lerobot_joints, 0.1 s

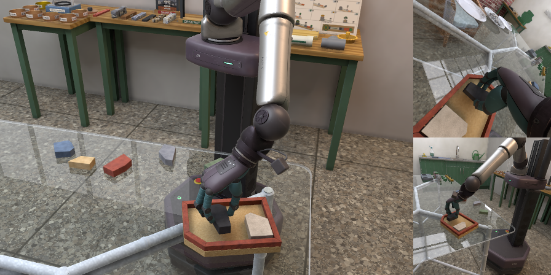R joints -55 71 -22 64 -23 45 101, 589 343 73, 0 0 -100, 80 -60 0, 32, tips 15 21 124, 24 67 126, 6 68 126, -10 42 56, -22 42 51. Torso joints 717. Base. Camera 1150 682 659, -71 -48 -51, -57 82 2
{"j1.pos": -54.6, "j2.pos": 70.7, "j3.pos": -22.0, "j4.pos": 64.4, "j5.pos": -23.4, "j6.pos": 44.6, "j7.pos": 101.3, "grip.pos": 33, "thumb_x.pos": 15.3, "thumb_y.pos": 21.2, "thumb_z.pos": 124.4, "index_x.pos": 23.8, "index_y.pos": 67.4, "index_z.pos": 125.7, "middle_x.pos": 6.1, "middle_y.pos": 68.4, "middle_z.pos": 125.6, "ring_x.pos": -9.9, "ring_y.pos": 42.3, "ring_z.pos": 56.1, "little_x.pos": -22.0, "little_y.pos": 41.5, "little_z.pos": 50.7, "t1.pos": 716.6, "forward.pos": 0.0, "left.pos": 0.0, "turn_left.pos": 0.0}

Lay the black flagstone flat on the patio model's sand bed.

{"j1.pos": -54.6, "j2.pos": 71.1, "j3.pos": -21.9, "j4.pos": 63.2, "j5.pos": -23.1, "j6.pos": 45.7, "j7.pos": 101.3, "grip.pos": 17, "thumb_x.pos": 16.6, "thumb_y.pos": 39.4, "thumb_z.pos": 120.4, "index_x.pos": 22.8, "index_y.pos": 59.4, "index_z.pos": 123.8, "middle_x.pos": 5.7, "middle_y.pos": 58.8, "middle_z.pos": 122.4, "ring_x.pos": -10.0, "ring_y.pos": 42.1, "ring_z.pos": 56.3, "little_x.pos": -21.4, "little_y.pos": 41.7, "little_z.pos": 51.4, "t1.pos": 716.7, "forward.pos": 0.0, "left.pos": -0.1, "turn_left.pos": 0.0}
